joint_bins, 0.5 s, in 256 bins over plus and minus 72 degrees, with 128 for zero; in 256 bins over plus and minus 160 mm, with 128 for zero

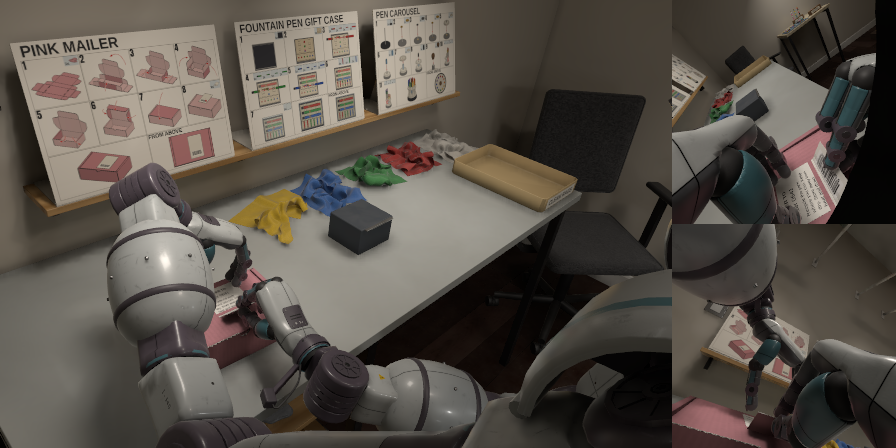R joints 34 8 -46 107 -71 -61 82, 708 49 103, 85 -6 -53, 50 -25 83, 0, tips 22 46 153, 26 61 154, 9 55 79. L joints 71 14 -28 74 68 -95 -63, 792 42 102, 1 -3 -100, 9 100 -3, 38, tips 21 -29 153, 30 -87 155, 6 -87 154. Torso joints 476. Base. Camera 109 525 763, 55 -65 -52, -72 -69 10

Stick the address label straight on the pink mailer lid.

128 128 128 128 128 128 128 0 128 128 128 128 128 128 128 128 128 126 128 128 127 127 130 126 81 128 128 128 128 128 128 128 128 128 128 128 128 128
